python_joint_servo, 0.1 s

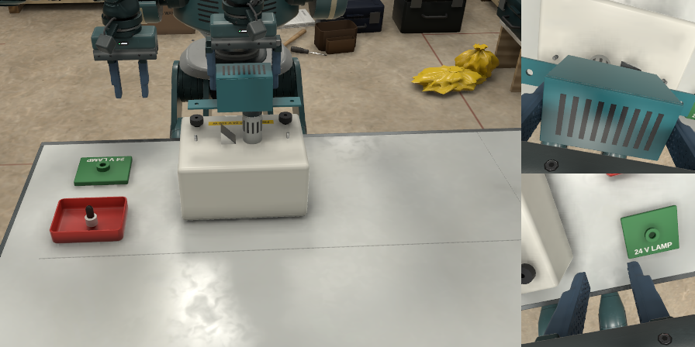R joints 111 51 -92 109 -73 99 -120, 413 -211 208, 0 0 -100, -1 -100 0, 38. L joints 122 9 -105 77 123 -90 62, 467 0 249, 0 0 -100, -1 -100 0, 100. Torso joints 253. Base. Camera 1488 -35 790, -81 5 -59, 6 100 0
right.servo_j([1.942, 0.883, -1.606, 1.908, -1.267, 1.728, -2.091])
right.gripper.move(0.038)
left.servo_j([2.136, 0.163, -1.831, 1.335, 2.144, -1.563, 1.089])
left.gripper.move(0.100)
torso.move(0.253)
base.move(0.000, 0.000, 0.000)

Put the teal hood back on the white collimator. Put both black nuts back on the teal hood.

right.servo_j([1.943, 0.895, -1.607, 1.911, -1.269, 1.736, -2.100])
left.servo_j([2.135, 0.149, -1.830, 1.322, 2.146, -1.561, 1.091])
left.gripper.move(0.094)
